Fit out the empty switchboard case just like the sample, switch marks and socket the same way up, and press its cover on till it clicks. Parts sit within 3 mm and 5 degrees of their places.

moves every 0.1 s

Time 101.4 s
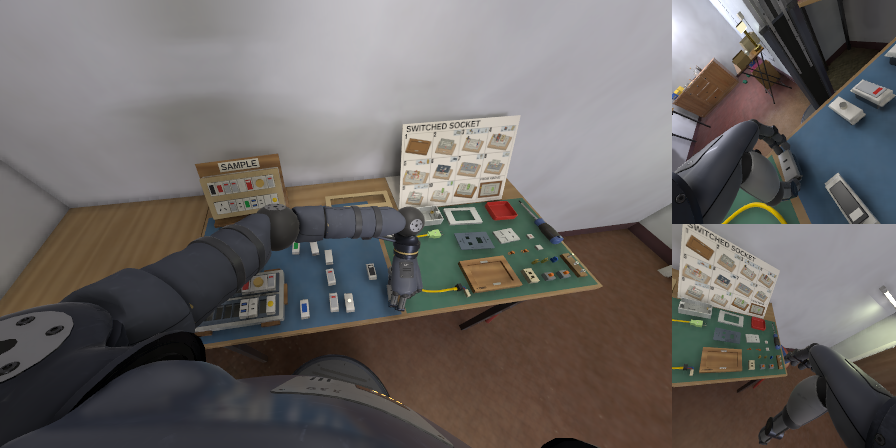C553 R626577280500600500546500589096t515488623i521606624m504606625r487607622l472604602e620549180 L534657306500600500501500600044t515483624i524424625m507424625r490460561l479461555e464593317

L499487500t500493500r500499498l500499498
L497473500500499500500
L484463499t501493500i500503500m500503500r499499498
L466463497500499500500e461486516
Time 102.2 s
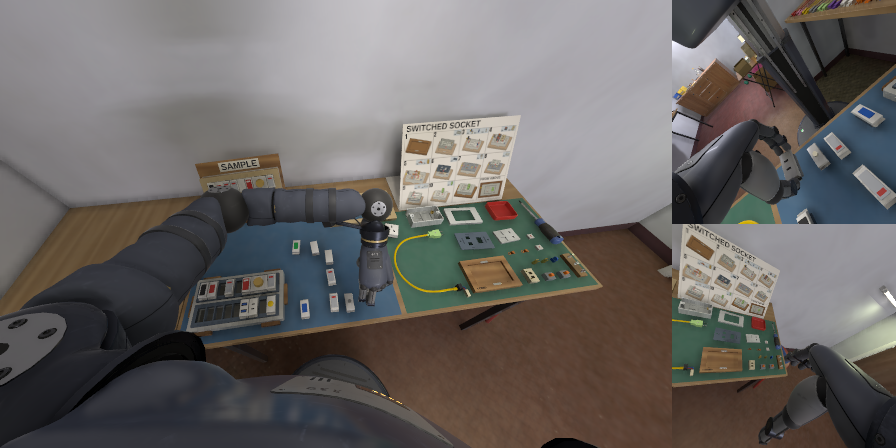C553 R626577280500600500546500589096t515488623i521606624m504606625r487607622l472604602e620549180 L512640304501600501498499600041t515482625i524426626m507426625r490458558l478459552e435587323

L439501492499497501500e437496490
L439501492e438495485
L438500493499498500500e440491481
L438500494500498500500e441487477
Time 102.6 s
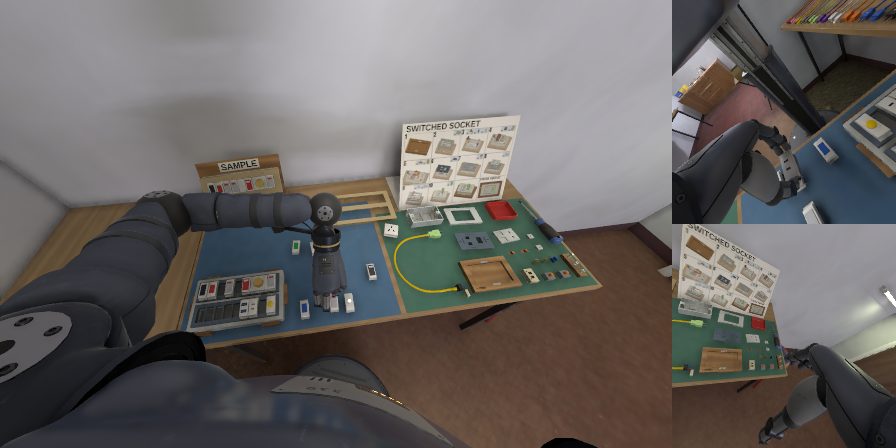C553 R626577280500600500546500589096t515488623i521606624m504606625r487607622l472604602e620549180 L483640300500600500494500600041t515482624i524427626m507426625r490458558l478459552e408584317

L439500493500498501500e443484473
L440500493499498501500
L440500493499498501500
L439500494500498500500
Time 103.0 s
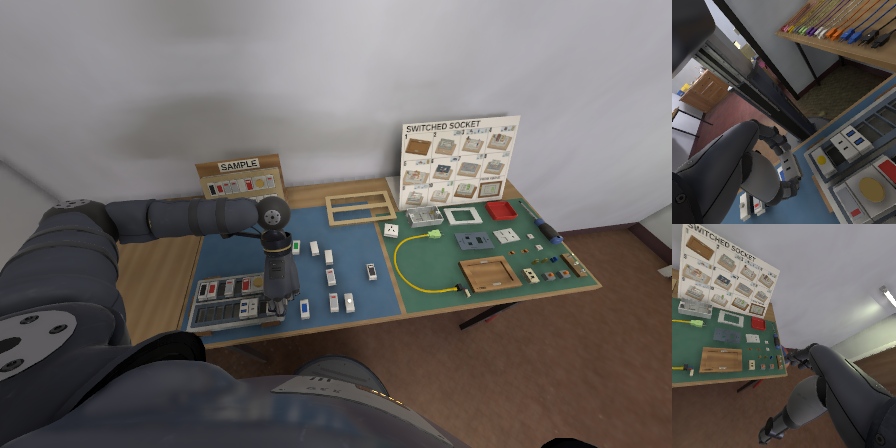C553 R626577280500600500546500589096t515488623i521606624m504606625r487607622l472604602e620549180 L457640298500600500491500600041t515482624i524427626m507426625r490458558l478459552e384577304

L439500493500498500500
L440500493500497501500
L443501494
L449503494500498500500
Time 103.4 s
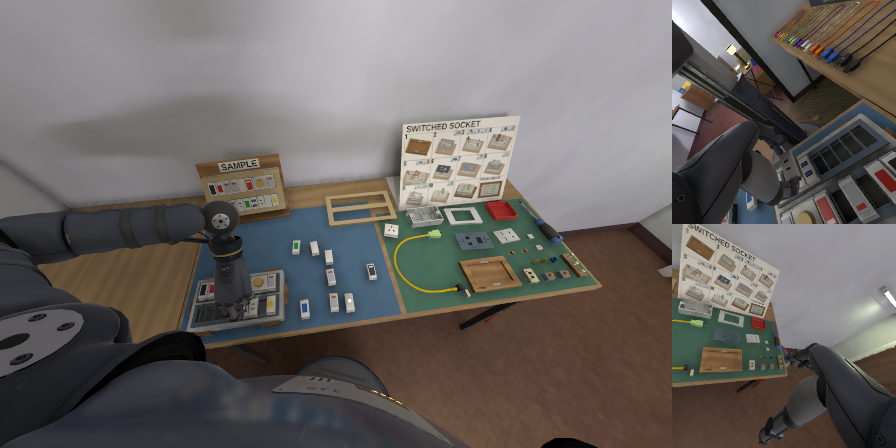C553 R626577280500600500546500589096t515488623i521606624m504606625r487607622l472604602e620549180 L431640295500600501488499599041t515482624i524427626m507426625r490458558l478459552e368565286

L463509496
L478514498
L491512500t502492499i499504499
L498506500
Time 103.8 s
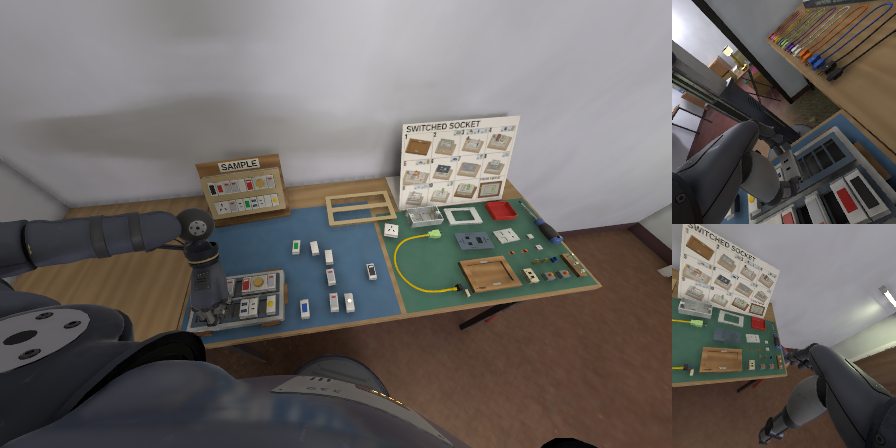C553 R626577280500600500546500589096t515488623i521606624m504606625r487607622l472604602e620549180 L420644294501600500486500599041t515482624i524427626m507426625r490458558l479459552e364561279

L500502500500500501500
hold
hold
hold
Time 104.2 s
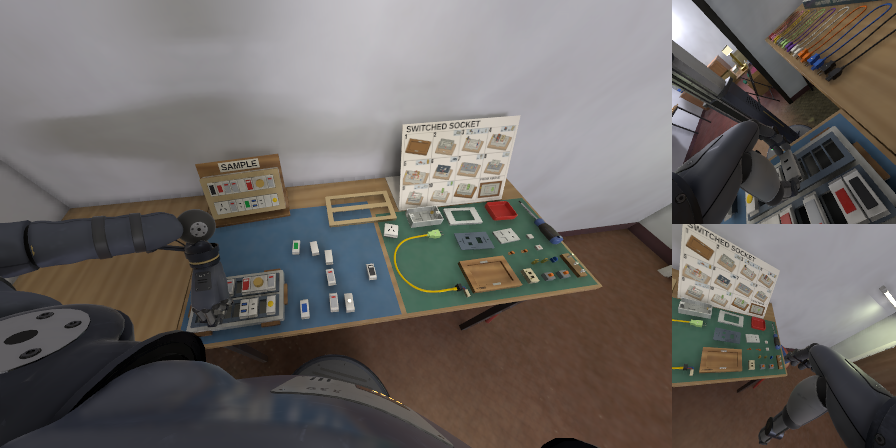C553 R626577280500600500546500589096t515488623i521606624m504606625r487607622l472604602e620549180 L420645294500600500486500599041t516482624i524427625m507426625r490458558l479459552e364561279

hold
L502505500499501498500t500492499
L503510500497502497500
L501512500
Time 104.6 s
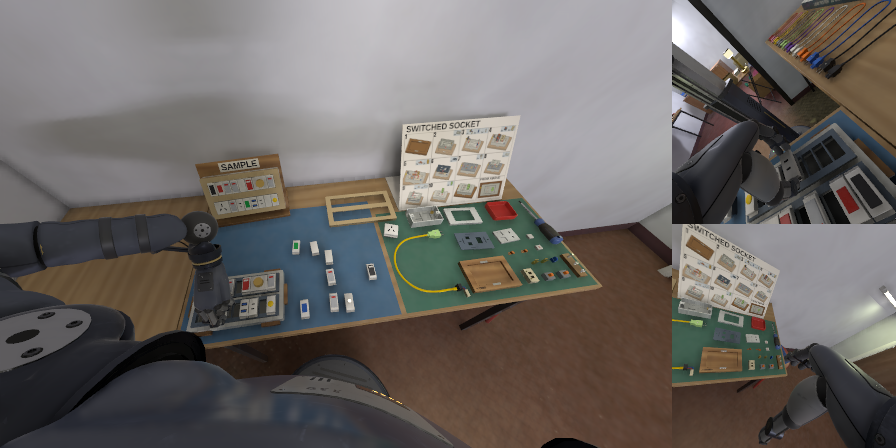C553 R626577280500600500546500589096t515488623i521606624m504606625r487607622l472604602e620549180 L421648294502600498488503599041t515482624i524427625m507426625r490458558l479459552e365563280

L500511500
L500511500
L500510500
L500506500
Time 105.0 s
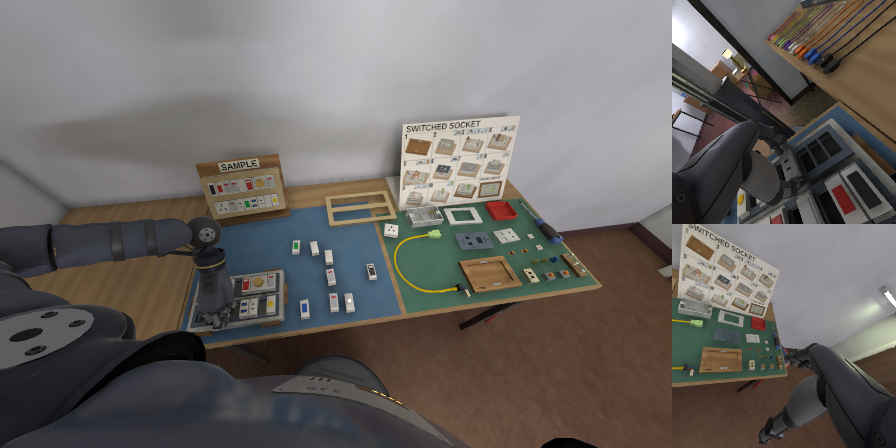C553 R626577280500600500546500589096t515488623i521606624m504606625r487607622l472604602e620549180 L421652294502600498488503599041t515482624i523427625m507426625r490458558l479459552e366565282

hold
hold
hold
L500504500t500496500i500502500m500502500
L500507500t500499500i500500501m500500501
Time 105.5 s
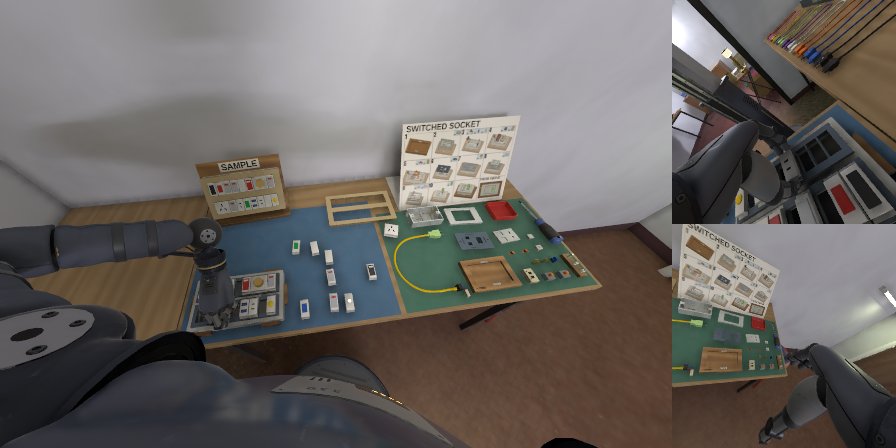C553 R626577280500600500546500589096t515488623i521606624m504606625r487607622l472604602e620549180 L421653294502600498488503599041t515482624i524426625m507426625r490458558l479459552e366565282

Lt500501500i500498500m500498500
L500499500t500503500i500497500m500497500
L502486502502500500500t500504500i500496500m500496500
L507474506503499500500t500504500i500495500m500495500r500500502l500500502
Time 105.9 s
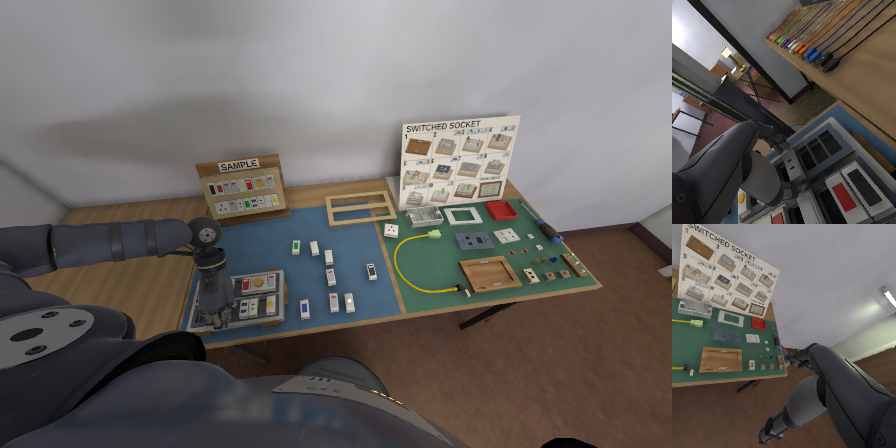C553 R626577280500600500546500589096t515488623i521606624m504606625r487607622l472604602e620549180 L421650294502600499488501599048t516485624i524422626m507422626r490458558l478459552e366565282

L522475519r500501504
L538484534500498501500l500502505e520515534
L547494543500497501500r499500504l500501504
L549499545500497501500l500500503
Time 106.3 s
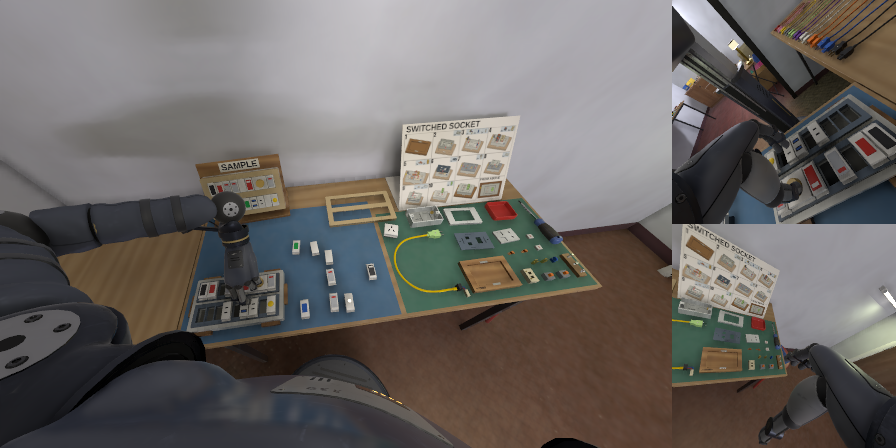C553 R626577280500600500546500589096t515488623i521606624m504606625r487607622l472604602e620549180 L435644306502600501485500599053t515487624i524419626m507419626r490459562l478461557e373569293

L549500544500497500500m499500500r500500502l501500502
L548499543500497500500r500500502
L548500543
L548500543501498501500r500501501l500500501e549510535
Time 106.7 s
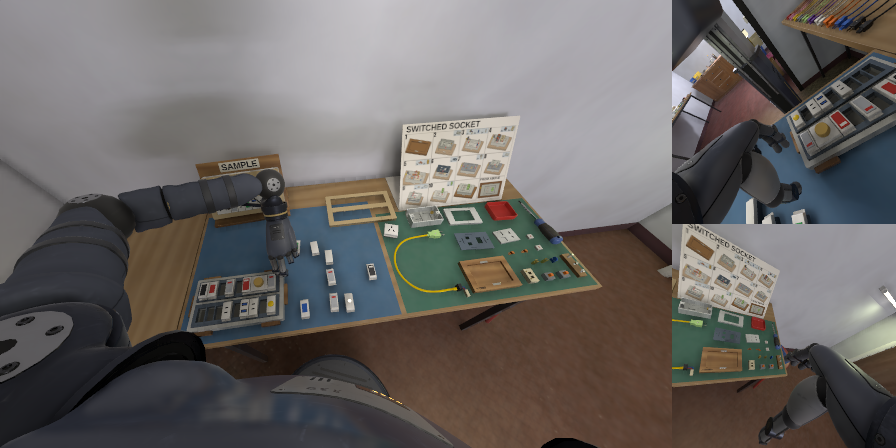C553 R626577280500600500546500589096t515488623i521606624m504606625r487607622l472604602e620549180 L456644325501600500481500598053t515487624i524419626m506419626r490459565l479461559e391578310

L547500542501497501500r500501501e550505532
L544500540
L534503531500498500500
L524505522
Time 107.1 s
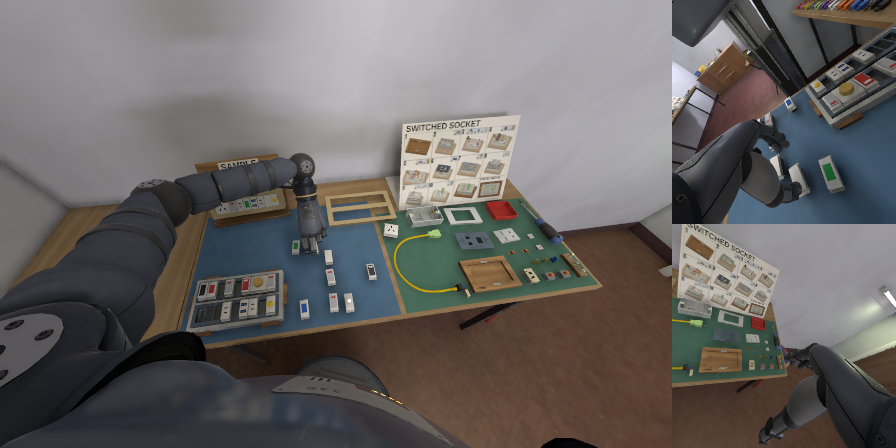C553 R626577280500600500546500589096t515488623i521606624m504606625r487607622l472604602e620549180 L475645342500600499478501597053t515487624i524419626m506419626r490460566l479461559e411580321

L511505511501499500500
L503502503
hold
hold
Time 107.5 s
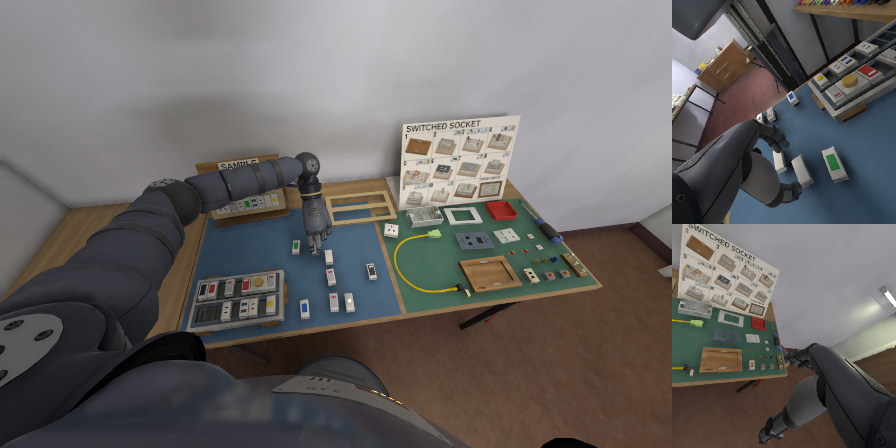C553 R626577280500600500546500589096t515488623i521606624m504606625r487607622l472604602e620549180 L477646344500600500477500597053t515487624i524419626m506419626r490460566l479461559e416581322

L500514500500499500500
L500526500500498500500
L500528499
L499521500
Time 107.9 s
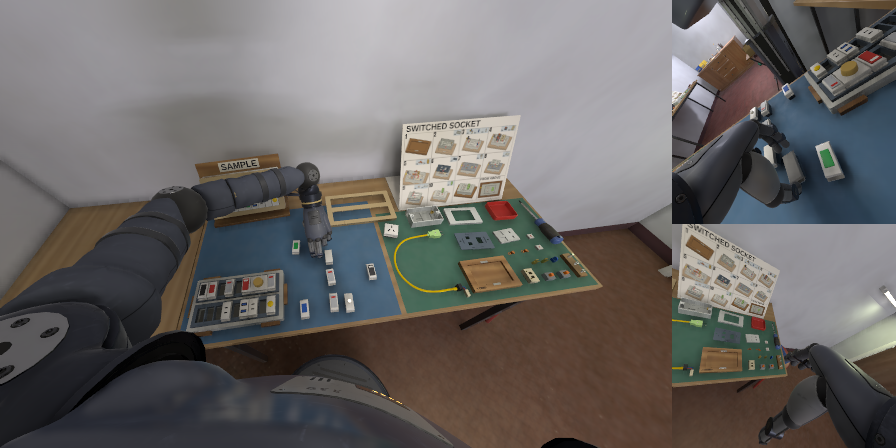C553 R626577280500600500546500589096t515488623i521606624m504606625r487607622l472604602e620549180 L477654344500600500475500597053t515487624i524419626m506419626r490460566l479461559e418585321

L499512500
hold
hold
hold
L500500500t500495500i500505500m500506500
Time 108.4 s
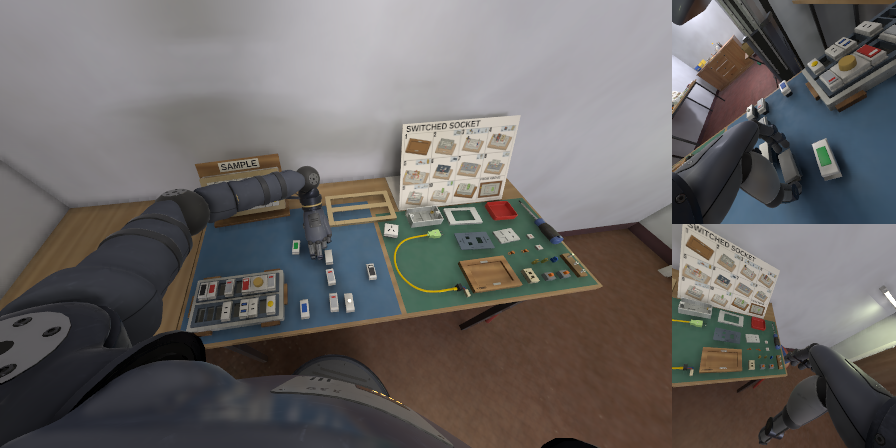C553 R626577280500600500546500589096t515488623i521606624m504606625r487607622l472604602e620549180 L477657344500600500476500597053t515487624i524420626m506420626r490460566l479461559e418586320

hold
Lt499495500i500505500m500506500
Lt499499500i500501499m500501499
Lt500494500i500502500m500503499r500500499l500500499
Lt501492499i500503499r500500497l501500497
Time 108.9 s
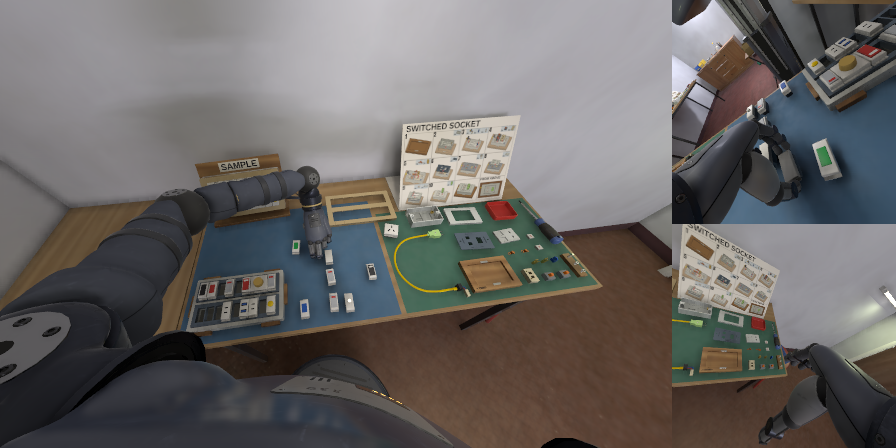C553 R626577280500600500546500589096t515488623i521606624m504606625r487607622l472604602e620549180 L477657344500600500476500597046t515485625i524424625m506424625r490460565l478461559e418586321

Lm500504499
Lt500492499i500504499m500505499r500500497l501500497
Lr500500497
Li499504500l500500498
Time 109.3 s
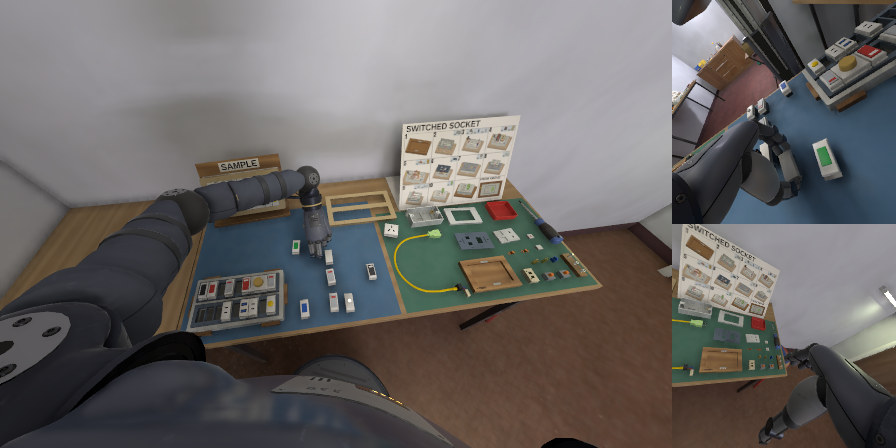C553 R626577280500600500546500589096t515488623i521606624m504606625r487607622l472604602e620549180 L477657344500600500476500597042t515483624i524426625m506425625r490460561l479461555e418586321

L500493500r500500497l500500498
L499477499e492487503
L493464490t500493500i500504500m500504500r500499498l500499498
L481460474500502500500
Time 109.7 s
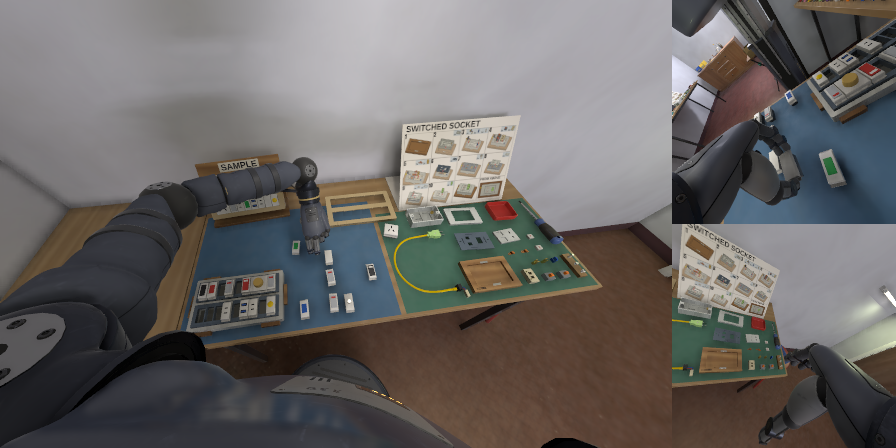C553 R626577280500600500546500589096t515488623i521606624m504606625r487607622l472604602e620549179 L475647341500600500476500597041t515482625i523427625m506426625r490460559l478460553e414582321

L470469458500503500500
L463483449500503500500t501493499m500504499r500499499l500499499
L461495445499504500500e450491471
L461499444499504500500e454489469
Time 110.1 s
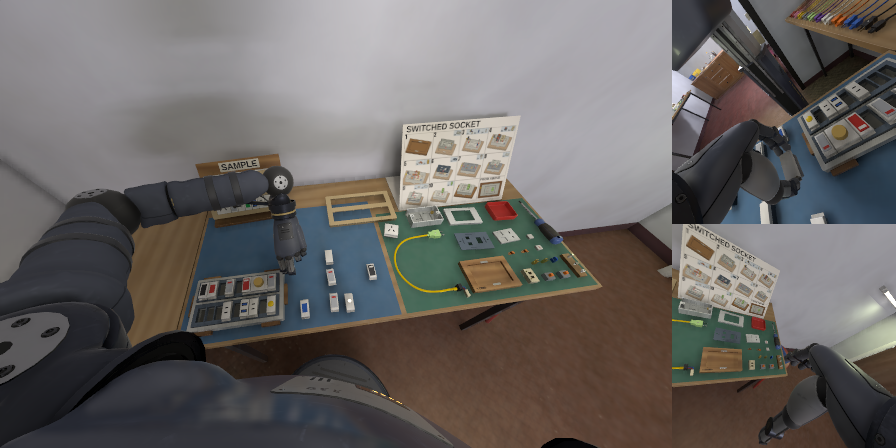C553 R626577280500600500546500589096t515488623i521606624m504606625r487607622l472604602e620549180 L460640320500600501481499598041t515482625i524427626m506427626r490459558l478459552e393577312

L462501445499504500500e457488467
L463502447499503500500e461488465
L469506456499503500500e471491470
L479512470e483495480
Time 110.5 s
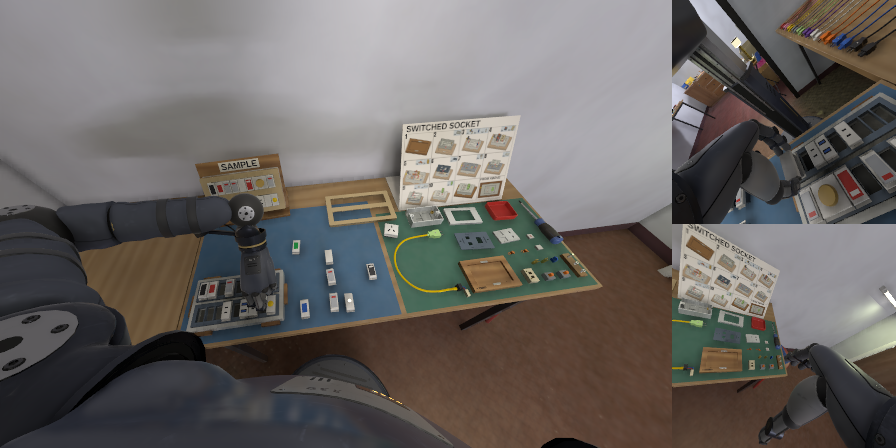C553 R626577280500600500546500589096t515488623i521606624m504606625r487607622l472604602e620549180 L445641300500600501486499599041t515482625i524427626m506427626r490459557l478459552e377572298

L489514485
L496509495
L499504500
hold
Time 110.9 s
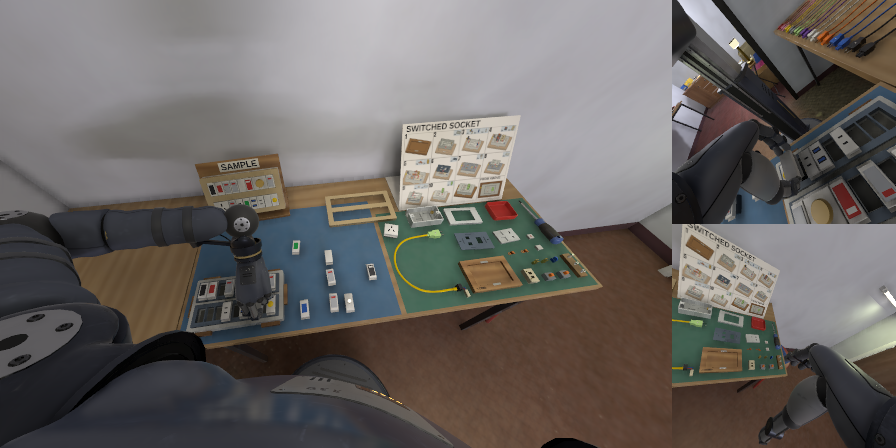C553 R626577280500600500546500589096t515488623i521606624m504606625r487607622l472604602e620549180 L443645297500600500486500599041t515482625i524427626m506427626r490459557l478459552e375572295

hold
hold
hold
L501505499499501499500
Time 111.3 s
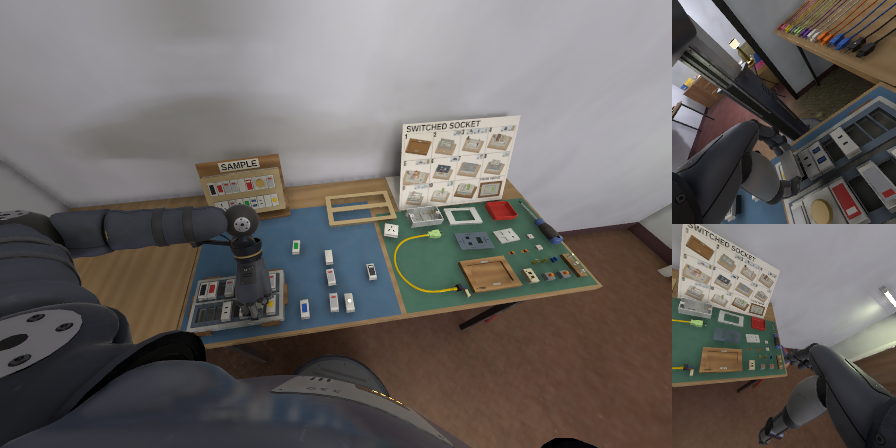C553 R626577280500600500546500589096t515488623i521606624m504606625r487607622l472604602e620549180 L443645297500600500486500599041t515482625i524427626m506427626r490459557l478459552e375572295

L501510499498501497500
L500512499
L500511499499500499500
L500510500
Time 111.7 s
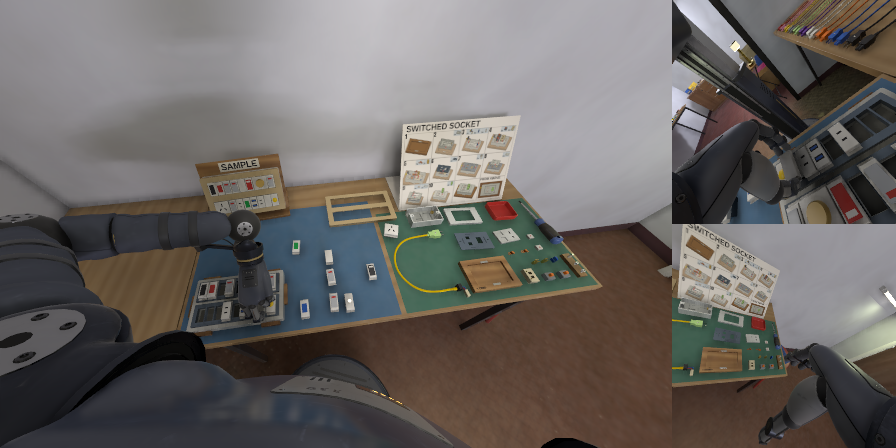C553 R626577280500600500546500589096t515488623i521606624m504606625r487607622l472604602e620549180 L444650296503600498487503599041t515482625i524427626m506427626r490459557l478459552e376574295

L500510500
L500507500
hold
hold
hold
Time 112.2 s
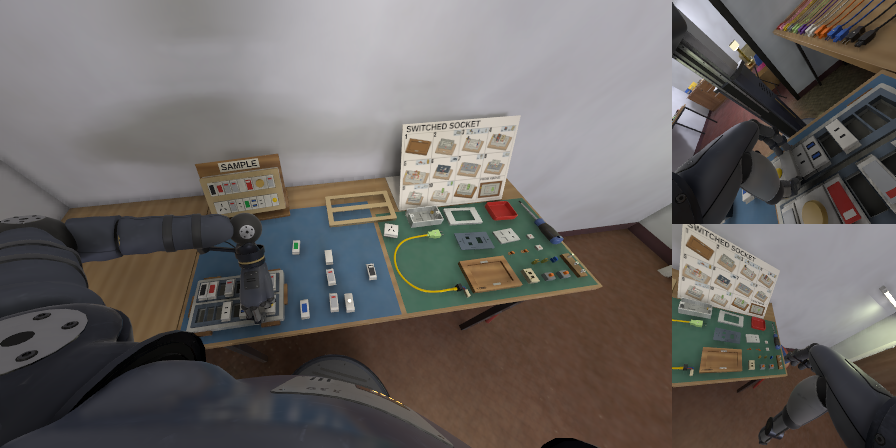C553 R626577280500600500546500589096t515488623i521606624m504606625r487607622l472604602e620549180 L444652297503600498487503599041t515482625i524427626m506427626r490459557l478459552e376576295

L500504500t500496500i500502500m500502500
L500507500t500499500i500499500m500500501
Lt500502500i500498500m500498500
L500499500t500503500i500497500m500497500
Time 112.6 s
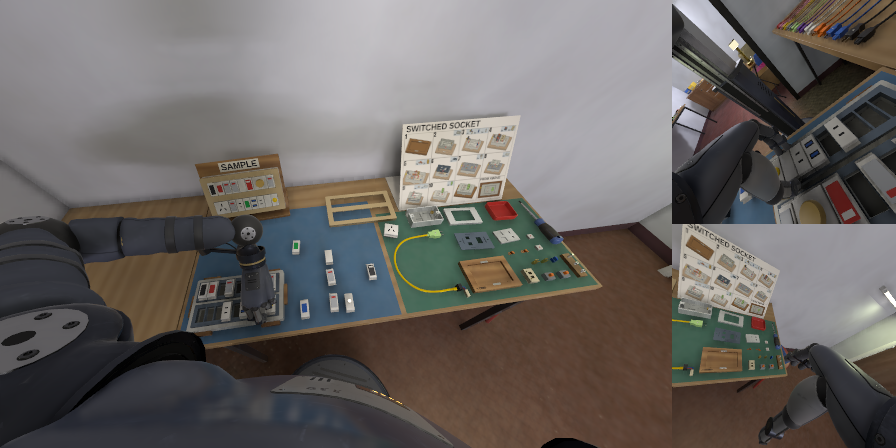C553 R626577280500600500546500589096t515488623i521606624m504606625r487607622l472604602e620549180 L444654297503600498487503599044t515484625i524425626m506425626r490459557l478459552e377576295

L500488500501500500500t500504500i500496500m500496500
L502477504503500500500t500505500i500494500m500494500r500500502l500500502
L508476521502501501500t500503500r500502503l501502503
L514483540501502501500t500501500r500501506l501502503
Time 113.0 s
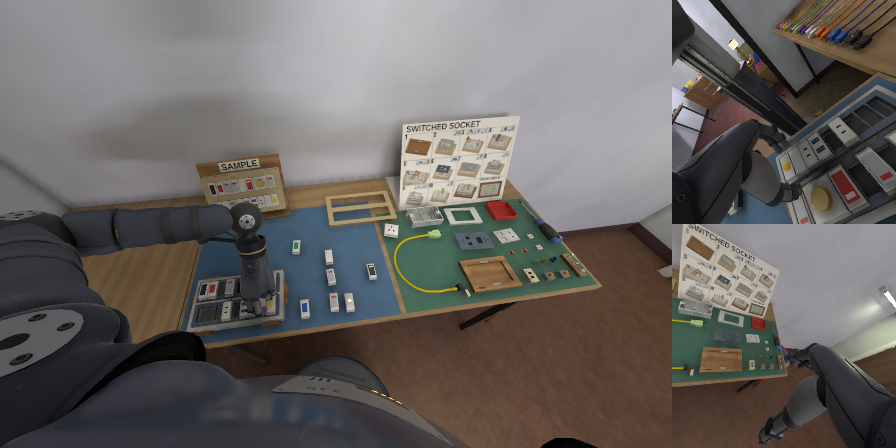C553 R626577280500600500546500589096t515488623i521606624m504606625r487607622l472604602e620549180 L446646303502600500488500599054t515488625i524419626m506419626r490460560l479460554e377574297

L519491551500503501500l500501502
L521497554500503501500l500500502e533506532
L521500554500503501500r500500502
L520500553500504501500r500500502l500500502
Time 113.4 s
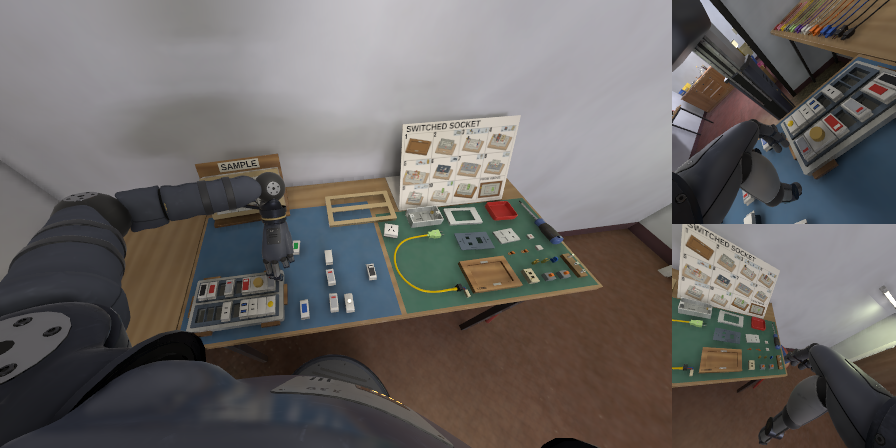C553 R626577280500600500546500589096t515488623i521606624m504606625r487607622l472604602e620549180 L455644325501600500492500600054t515488625i524419626m506419626r490460564l478460557e390577309

L519500550r500500502
L517501546501503501500t500499500l500500502
L513503537501503501500
L509505526
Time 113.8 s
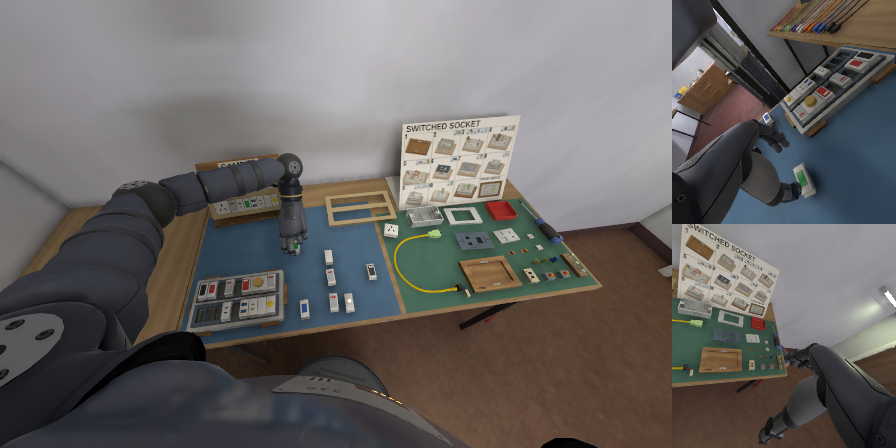C553 R626577280500600500546500589096t515488623i521606624m504606625r487607622l472604602e620549180 L461645343500600499497501600054t515487625i524419626m506419626r490460566l478461559e406579318

L504504513l501500501
hold
hold
hold
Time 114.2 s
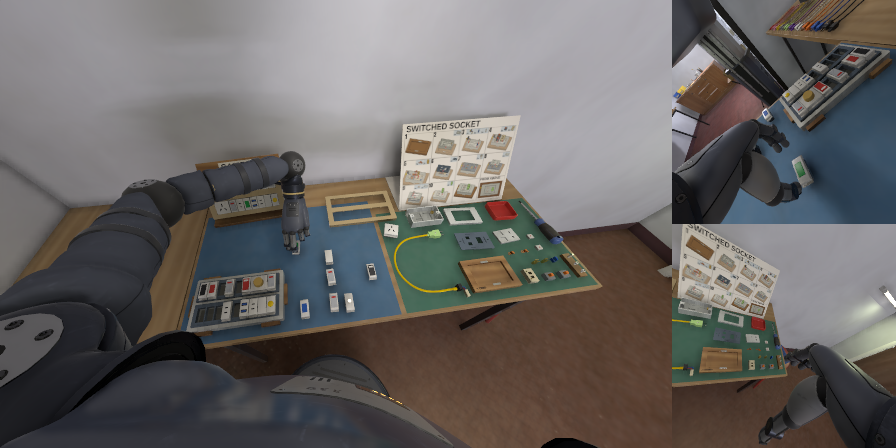C553 R626577280500600500546500589096t515488623i521606624m504606625r487607622l472604602e620549180 L462646345500600500497500600054t515487625i524419626m506419626r490460566l479461559e409580320

L500514500500499500500e503501501
L500527500e506508499
L500528499500499500500e506511498
L500522499
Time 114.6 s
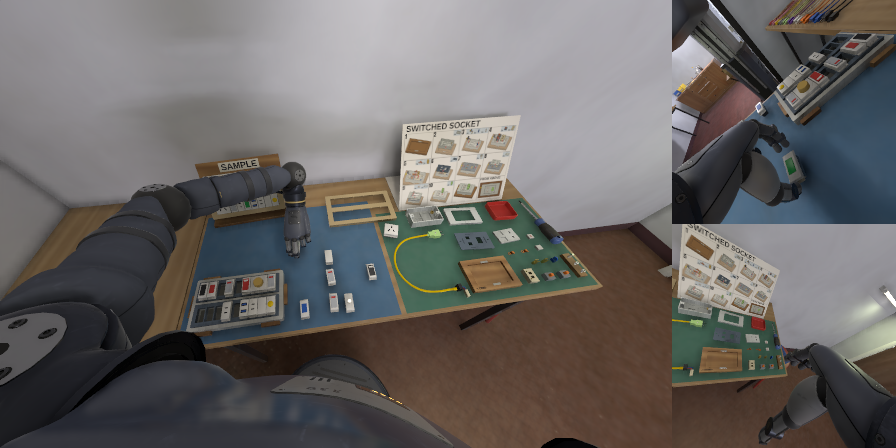C553 R626577280500600500546500589096t515488623i521606624m504606625r487607622l472604602e620549180 L462655345500600500495500600054t515487625i524419626m506419626r490460566l479461559e411582319

L500512500
hold
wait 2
L499500500t500495500i500505500m500506500
hold
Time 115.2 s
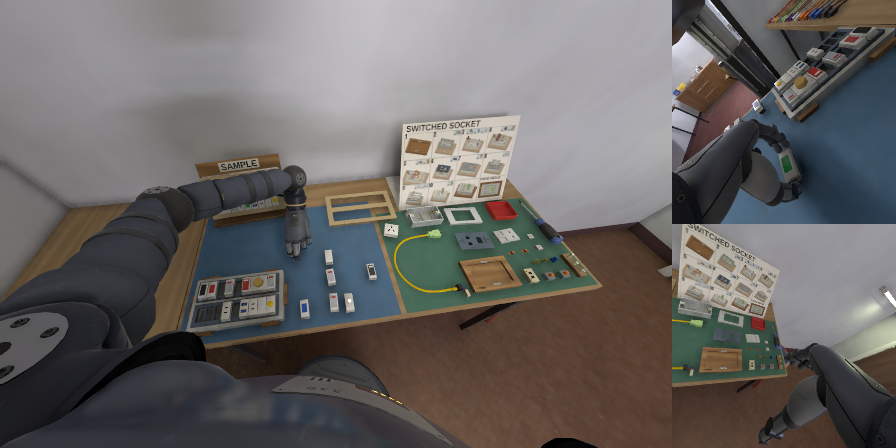C553 R626577280500600500546500589096t515488623i521606624m504606625r487607622l472604602e620549180 L462657345500600500495500600053t515487625i524419626m506419626r490460566l479461559e412583319

Lt500495500i500505500m500506500
Lt500498500i500501500m500502499
Lt500494499i500503499m500503498r500500499l500500499
Lt500492498m500504498r500500497l500500497
Lt500491499i500504500
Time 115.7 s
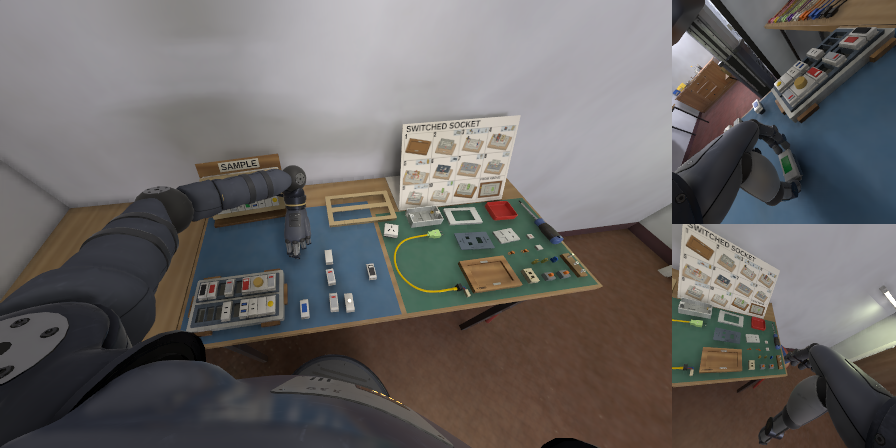C553 R626577280500600500546500589096t515488623i521606624m504606625r487607622l472604602e620549180 L462657345500600500495500600047t515485624i524423625m506423625r490460565l479461558e412583319

Lr500500497l500500497
Li499504500m500504500r500500497
Ll500499498
L500493500r500500497l500499498
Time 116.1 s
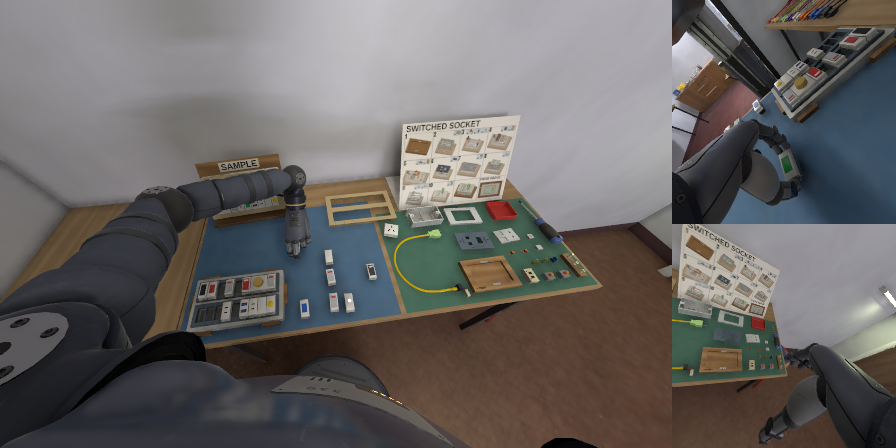C553 R626577280500600500546500589096t515488623i521606624m504606625r487607622l472604602e620549180 L462657345500600500495500600045t515484625i524423626m506424625r491460561l479460555e412583320

L500480500
L495468493t500493499i500505499m500505499r500499498l500499498
L486462480500499500500
L476467466500498500500m500505499r499499499
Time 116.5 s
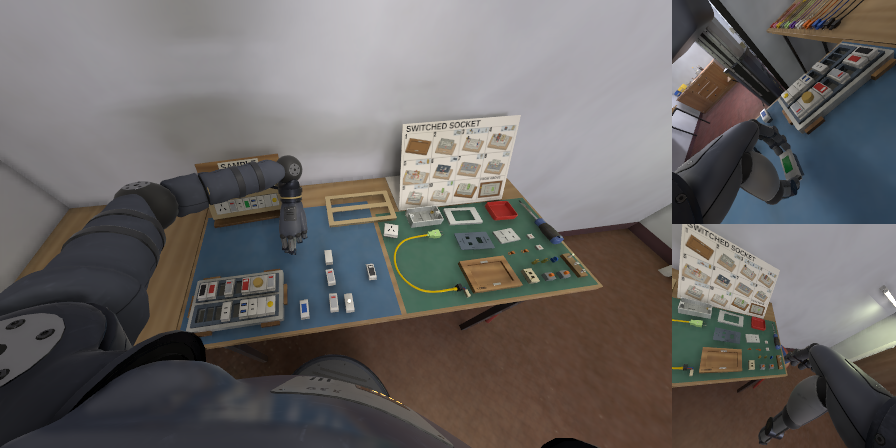C553 R626577279500600500546500589096t515488623i521606624m504606625r487607622l472604602e620549179 L459645341500600500495500600041t515481624i523426625m506426625r491459559l478459553e404579318

L469480456500498500500r499499499e453486475
L466492452499497500500e453486470
L465498450499497500500
L465500449499497500500
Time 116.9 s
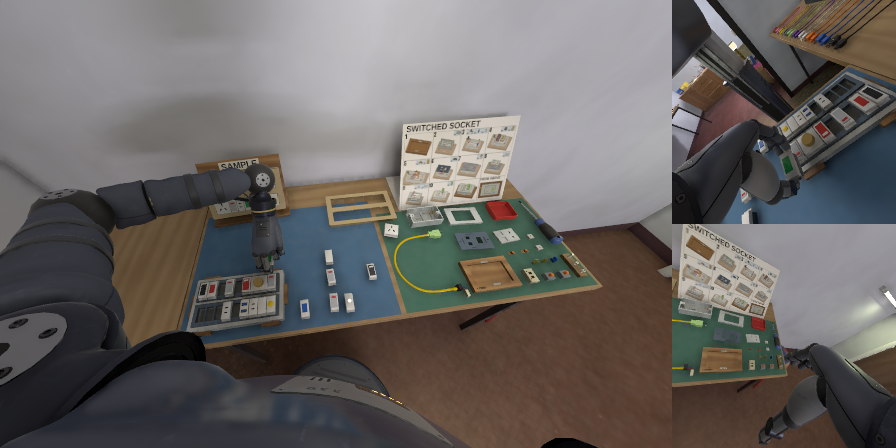C553 R626577280500600500546500589096t515488623i521606624m504606625r487607622l472604602e620549180 L446640322500600501491499600041t515482624i524426625m506426625r490458558l478459552e384573305

L465500449499498500500
L466501452499498500500
L468502455499498500500
L475506464499498500500
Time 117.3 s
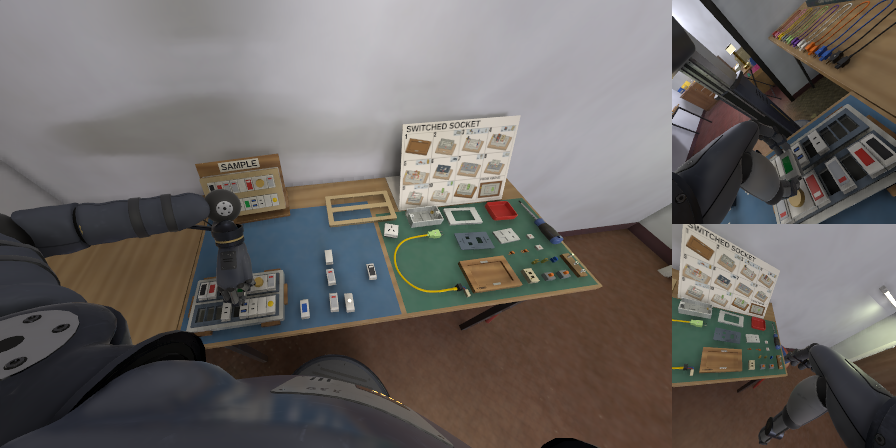C553 R626577280500600500546500589096t515488623i521606624m504606625r487607622l472604602e620549180 L431640301500600501488499599041t515482624i524426625m506426625r490458558l478459552e369566289

L484512476
L492513488500499500500
L497508496
L499504500
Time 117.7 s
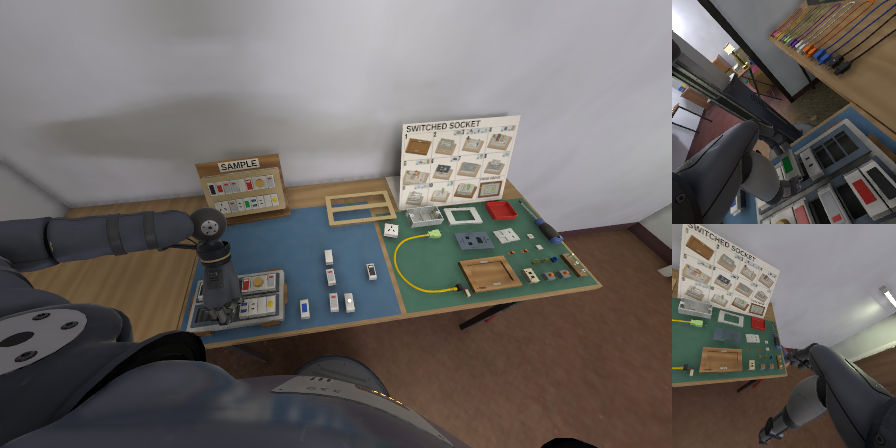C553 R626577280500600500546500589096t515488623i521606624m504606625r487607622l472604602e620549180 L426644294500600501486499599041t515482624i524426625m506426625r490458558l478459552e366564283

hold
hold
hold
L501505500498500498500
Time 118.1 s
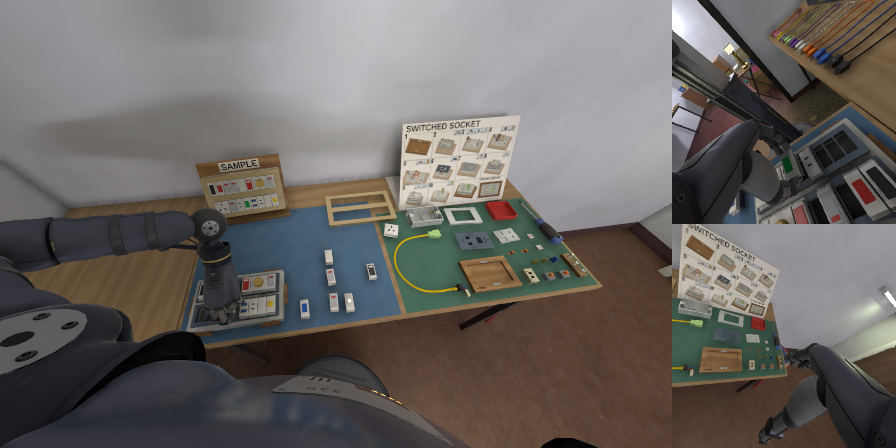C553 R626577280500600500546500589096t515488623i521606624m504606625r487607622l472604602e620549180 L426645295500600500486500599041t515482624i524426625m506426625r490458558l478459552e366564283

L501510500497499496500t501492499i500503500r500499499
L500511500
L500510499
L500510499
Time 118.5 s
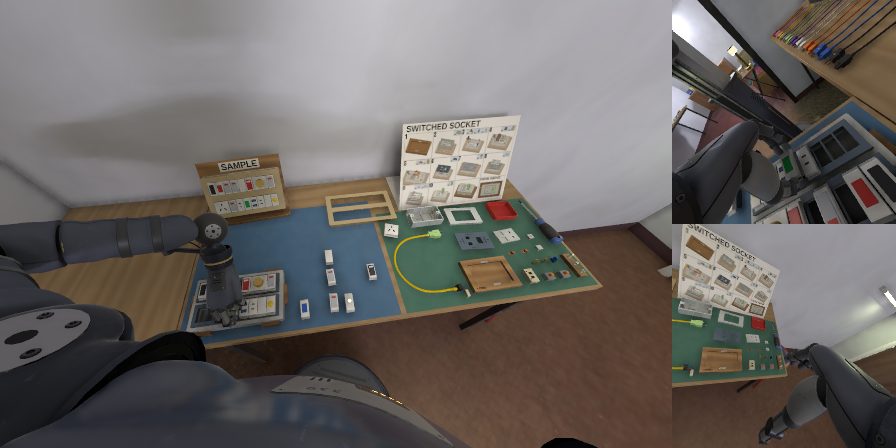C553 R626577280500600500546500589096t515488623i521606624m504606625r487607622l472604602e620549180 L427650294503600498485503599041t515481624i524426625m506426625r490458557l478459552e367566284

L500510500
L500507500
hold
hold
hold
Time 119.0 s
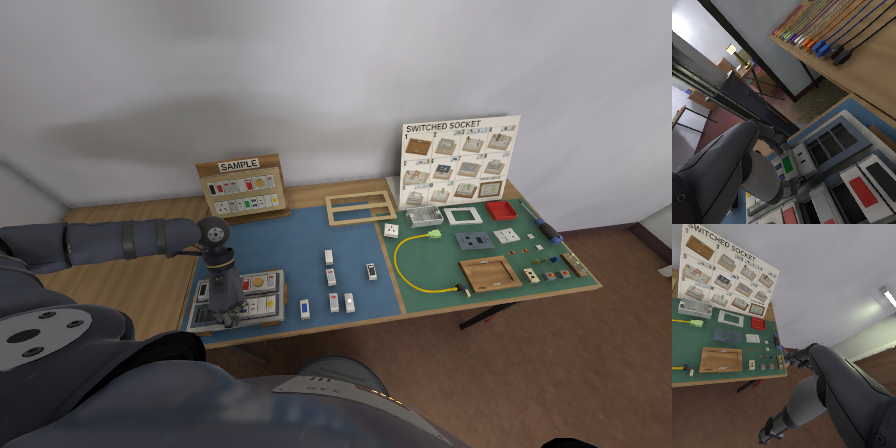C553 R626577280500600500546500589096t515488623i521606624m504606625r487607622l472604602e620549180 L427652294503600498485503599041t515482624i524426625m506426625r490457557l478459552e368567285

L500504500t501496500i500501500m500502500
L500507500t500499500i500499500m500499500
Lt500502500i500498500m500498500
L501499500t500503500i500497500m500497500
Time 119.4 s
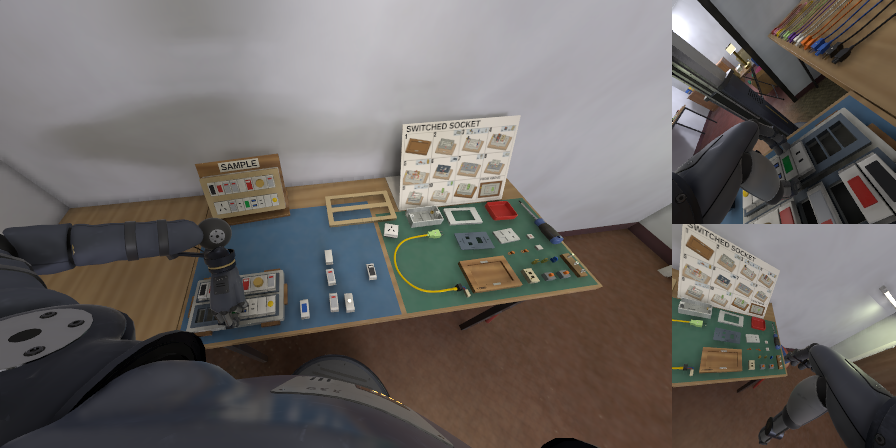C553 R626577280500600500546500589096t515488623i521606624m504606625r487607622l472604602e620549180 L427654294503600498486503599043t515482625i524425626m507425626r490457557l478459552e368568285

L502487500501500500500t500504500i500496500m500496500
L506476500503500500500t500505500i500495500m500495500r500500502l500500502
L524476501502500501500t500503500r500502503l500501504
L544484503501501501500r500503504e518513528
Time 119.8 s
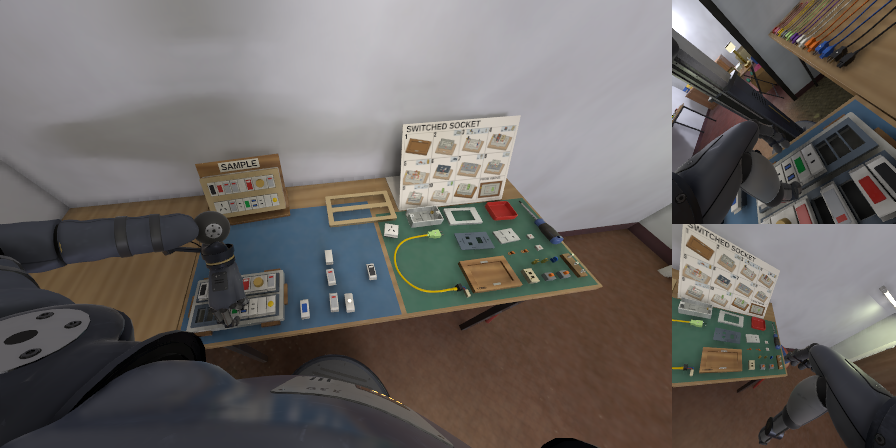C553 R626577280500600500546500589096t515488623i521606624m504606625r487607622l472604602e621549180 L431646295503600500485500599053t515487625i524420626m507419626r490458559l478459554e368567286

L556492506500501501500r500501503l501502504
L559497507500501501500r500500502
L559500506499501501500r500500502l501501503
L559500505500501500500r500500502
